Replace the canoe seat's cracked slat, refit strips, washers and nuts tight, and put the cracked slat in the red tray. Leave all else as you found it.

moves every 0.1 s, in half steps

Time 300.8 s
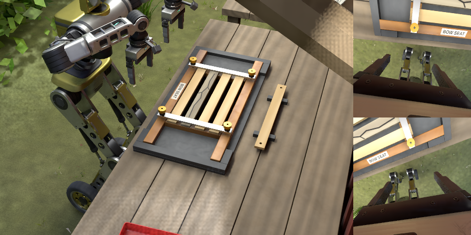C540 R472768623500600500453500412110e410725587 L500772696500600500453500412110e520730764

hold
B500500496
B500500485
B500500470
L499500498 B500500456
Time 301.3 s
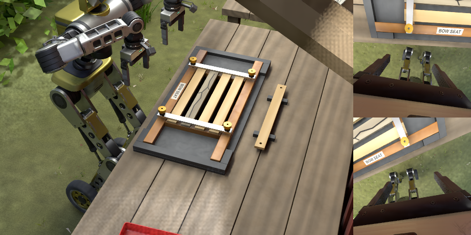C540 R466768620500600500447500415110e405725588 L500772691500600500447500415110e523730759

R497500499 B499500444
L499500498 B499500436
B500500432
B500500430
B499500432
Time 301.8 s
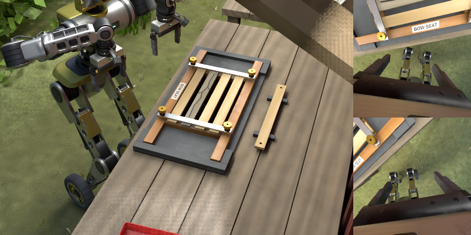C540 R442768610500600500427500431110e376725594 L492772670500600500428500431110e532730732

B499500438
B500500447
B500500458
B500500471
L501500502 B500500486
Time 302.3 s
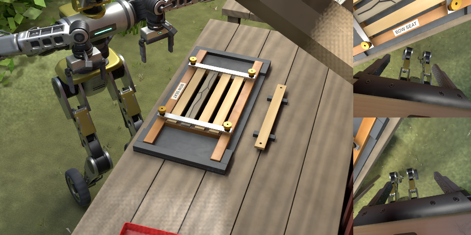C540 R425768607500600500417500444110e355725604 L485772658500600500417500444110e534730710

R503500501 B505500497
B518500501
B533500501
B546500501
B553500500
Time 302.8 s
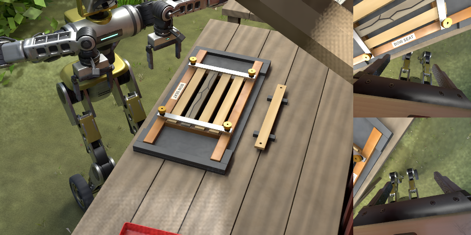C540 R435768594500600500417500444110e362725593 L494772645500600500417500444110e541730699

R501500497 B555500500
B551500500
B541500500
B528500500
B513500501
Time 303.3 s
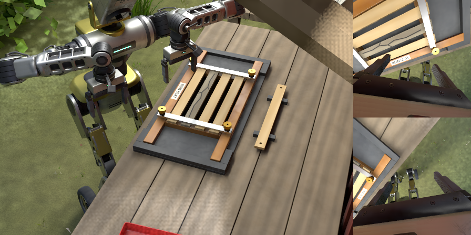C540 R448768575500600500417500444110e376725572 L507772626500600500417500444110e556730678

B502500505
B497500516
B498500530
R503500501 L503500501 B499500542
B500500552
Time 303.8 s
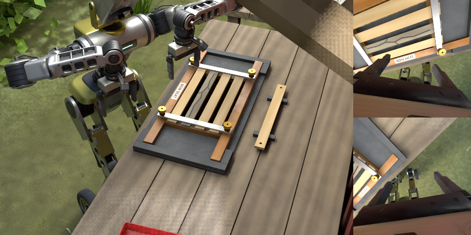C540 R458768577500600500423500436110e385725568 L511772634500600500424500435110e555730688

B500500561
R502500499 L501500502 B500500568
B500500573
B499500574
B499500573
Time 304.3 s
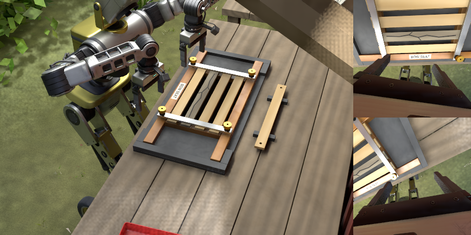C540 R484768587500600500444500417110e415725558 L520772656500600500444500417110e548730719

B499500569
B500500563
B500500554
B499500544
B499500533
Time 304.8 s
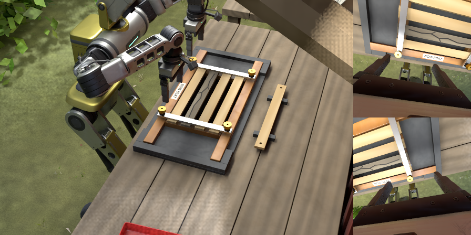C540 R501768599500600500462500407110e442724557 L522772675500600500462500407110e535730743

R497500499 L499500498 B500500520
B500500508
hold
hold
hold
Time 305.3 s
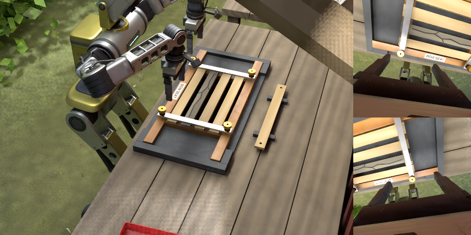C540 R503768601500600500465500406110e447725557 L522772676500600500465500406110e532730747

R504500499500504500460 L502500499500502500460
R518500495500526500460 L514500497500514500460
R532500490500552500460 L528500496500532500460
R544500486500574500480 L546500491500554500470
R547502484500590500500e522480519 L558500489500572500500
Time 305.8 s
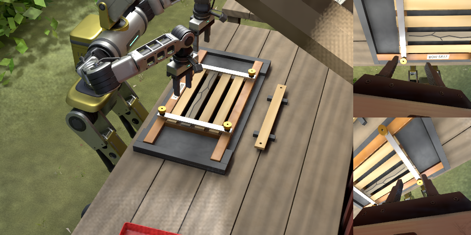C540 R510768598500600500427500431050e450723559 L529772675500600500437500422070e534733745

R550502485500596500500e522476524 L560500490500582500500
R548502486500596500500e524480523 L558500491500584500500
R544504487500596500500 L556500489500584500500e504502488
R542504486499598498500 L553502488499586498500e500492489
R542506486499598498500 L550500490499586498500
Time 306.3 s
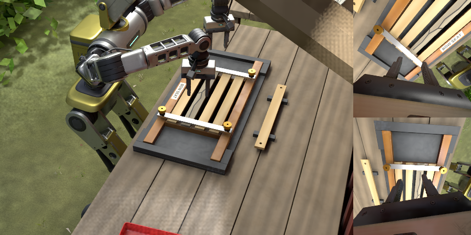C540 R523769594500600500402500517050e456718565 L545772672500600500400500491050e536736742

R541508489500596500500 L550502492500586500500e505504485
R541510489500596500500 L550504492500586500500e501496487
R538510488500598500500 L550504492499584498500e503498484
R538514488500598500500 L548506490499584498500
R538518488497596499500e529506515 L548510490500586500500
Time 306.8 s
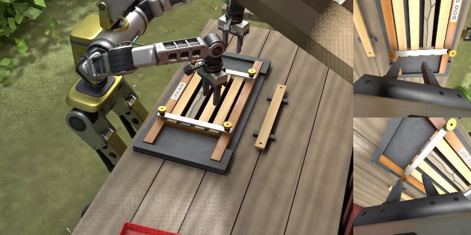C540 R534772591500600500455500589050e464716571 L559773670500600500425499566050e538737736

R536520488499596498500e528510513 L550514492500586500500
R536522488500598500500e529518508 L548516490499584498500
R534526489500598500500e531520508 L546522491499584498500
R533530492500596500500e528522506 L546528491498586501500
R529536491500598500500e526524505 L544536492500586500500
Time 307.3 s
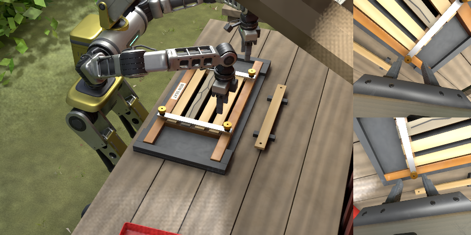C540 R544779588500600500545500589050e472721574 L572780667499600500496500600050e540742730

R525542493500598500500e523526504 L540544491499584498500
R521548492500596500500e520526501 L532556494499580498500
R517554494498592501500e517524500 L523564498500570500500
R510560498497562499500e514530492 L512560498500542500500
R504558500499528498500e508530488 L504548499
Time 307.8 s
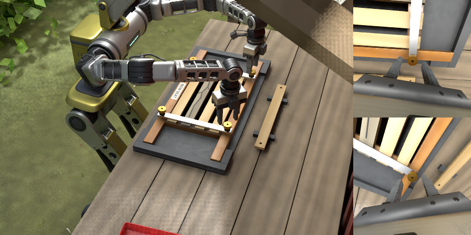C540 R548794587500600500594500535050e478728574 L578795666500600500551500586050e541749727

R502544499502510499500e505524492 L500534500499502498500
R501526497 L500522500
R500512500
hold
hold
L500500500
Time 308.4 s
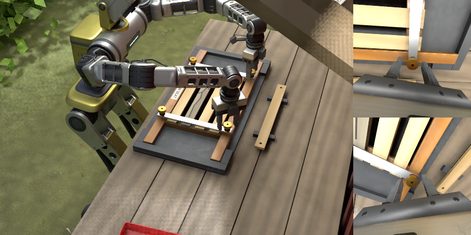C540 R548799587500600500594500533050e478732573 L578799666500600500551500586050e542752728

R500500500500498500460 L500500500500500500460
R500500500500492500460 L501500502500490500460
R500500500500480500460 L501500504500476500460
R500500500500462500490 L501500502500452500490
R500500500500444500490 L501500502500430500490
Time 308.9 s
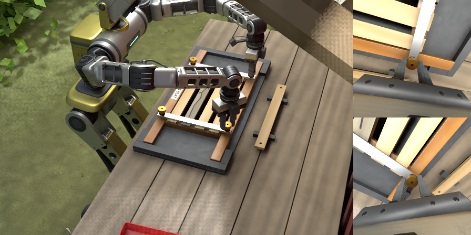C540 R548799587500600500585500552029e478732572 L579799666500600500526500596029e542752728

R500500500500430500490 L501500502500414500490e500494500
R500500500500422500500 L501500502500402500500
R500500500500418500500 L501500502500398500500
R500500500500418500500 L501500502500396500500e500498500
R500500500500418500500 L501500502500396500500
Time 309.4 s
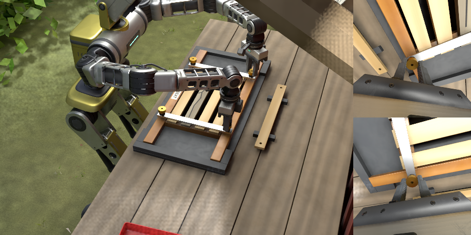C540 R548799587500600500526500596029e479735571 L579799666500600500438500578029e542751728

R500500500500416500500 L501500502500396500500
R500500500500416500500 L501500502500396500500e499496503
R500500500500418500500 L501500502500398500500
R500500500500418500500 L501500502500398500500
R500500500500418500500 L501500502500396500500e499494503
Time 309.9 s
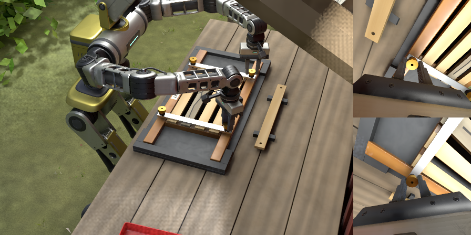C540 R548799587500600500450500586029e479738570 L578799666500600500400500492029e542751728

R500500500500418500500 L501500502500396500500
R500500500500416500500e499504498 L501500502500396500500
R500500500500416500500 L501500502500396500500
R500500500500418500500 L501500502500398500500e500494500
R500500500500418500500 L501500502500398500500
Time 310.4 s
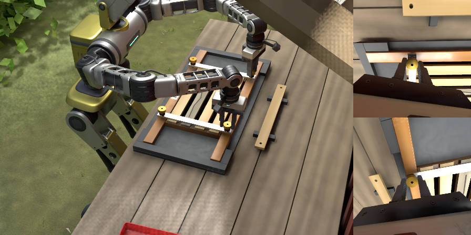C540 R548799587500600500403500525029e479740569 L578799666500600500451500413029e541750728

R500500500500418500500 L501500502500396500500
R500500500500418500500 L501500502500396500500e500494500
R500500500500418500500 L501500502500396500500
R500500500500416500500 L501500502500398500500
R500500500500416500500e499500498 L501500502500398500500e499494498
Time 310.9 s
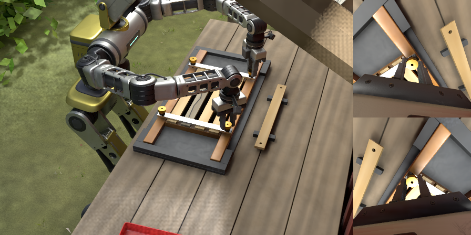C540 R548799587500600500414500449029e479742568 L578799666500600500546500411029e541749728

R500500500500418500500 L501500502500396500500
R500500500500418500500 L501500502500396500500
R500500500500418500500 L501500502501396502500e499494498
R500500500500418500500 L501500502501396502500
R500500500500416500500 L501500502500398500500
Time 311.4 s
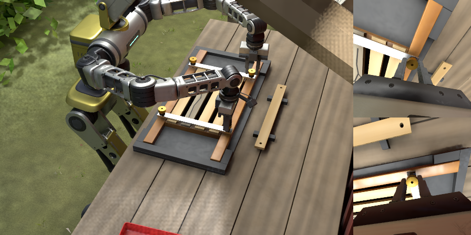C540 R548799587500600500476500403029e479743568 L578799666500600500599500489029e541748728

R500500500500422500500 L501500502500404500500
R500500500500452500500 L501500502501440502500e497490499
L501500502501480502500
hold
L501500502500500500500
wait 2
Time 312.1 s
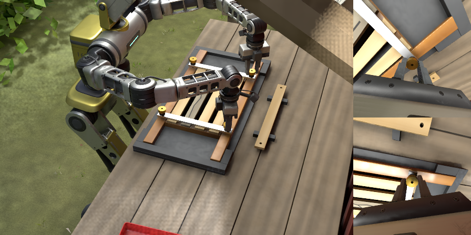C540 R548799587500600500505500400029e479745567 L579799666500600500597500525029e541746728

R500500500500510500510 L501500502500512500510
R500500500500524500500 L501500502500526500500
R500500500500546500500 L500500500500548500500
R500500500500568500500e499488503 L500500500500568500500
R500500500500584500500 L500500500500586500500
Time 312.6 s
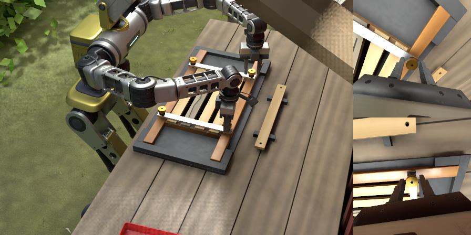C540 R548799587500600500471500404039e478743568 L579799667500600500600500491039e541747728

R500498500500596500500 L500500500500598500500
R500500500500600500500 L499500498500602500500
R500500500500600500500 L500500500500602500500e500500500
R500500500500600500500 L500500500500602500500
R500500500500602500500 L500500500500602500500
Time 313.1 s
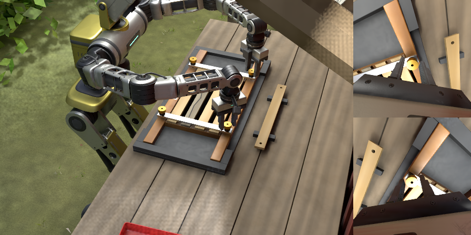C540 R548799587500600499406500466039e479742568 L579799667500600500550500413039e541748728

R500500500500602500500e497488503 L500500500500602500500
R500500500500600500500 L500500500500602500500
R500500500500600500500 L500500500500602500500e500500500
R500500500500602500500 L500500500500602500500
R500500500499602498500 L500500500500602500500
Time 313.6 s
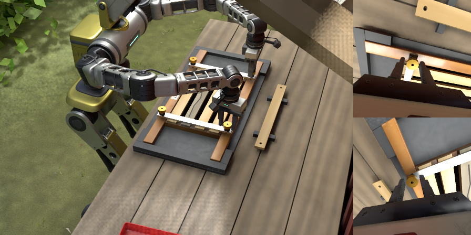C540 R548799587499600500419500559039e479739569 L579799666500600500457500410039e541750728

R500500500499600498500 L500500500500602500500
R500500500500600500500 L500500500500602500500e501500497
R500500500500600500500 L500500500500602500500
R500500500500600500500e498484507 L500500500500602500500
R501500502500600500500 L500500500500602500500
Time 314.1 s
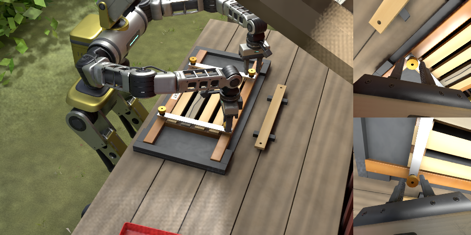C540 R548799587500600500502500600039e478736570 L579799667500600500401500485039e542751728

R500498500500602500500 L500500500500602500500e498496501
R500500500500602500500 L500500500500602500500
R500500500500600500500 L499500498500602500500
R500500500500600500500 L500500500500602500500
R500500500500600500500e501482508 L500500500500602500500e501500502
